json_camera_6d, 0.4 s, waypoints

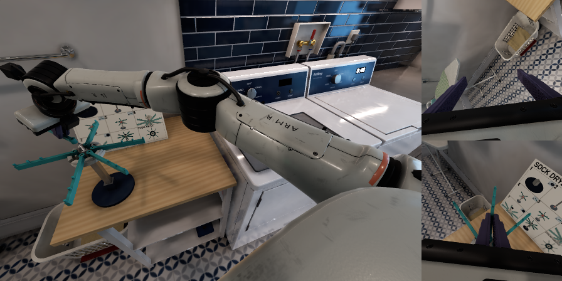R -467 -24 475, -63 34 70, 42 -61 67, 8. L -622 269 111, -52 21 82, 75 58 33, 128. Base. Camera 484, 0 -74 -67
{"right": {"position": [-0.467, -0.024, 0.475], "rotation": [-0.653, -0.719, -0.236, 0.423, -0.605, 0.674], "gripper": 0.008}, "left": {"position": [-0.622, 0.269, 0.111], "rotation": [0.409, -0.787, 0.462, 0.747, 0.579, 0.326], "gripper": 0.128}, "base": [0.000, 0.000, 0.000]}

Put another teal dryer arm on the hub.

{"right": {"position": [-0.467, -0.013, 0.485], "rotation": [-0.651, -0.723, -0.231, 0.431, -0.602, 0.672], "gripper": 0.000}, "left": {"position": [-0.623, 0.269, 0.111], "rotation": [0.409, -0.787, 0.461, 0.747, 0.579, 0.326], "gripper": 0.128}, "base": [0.000, 0.000, 0.000]}
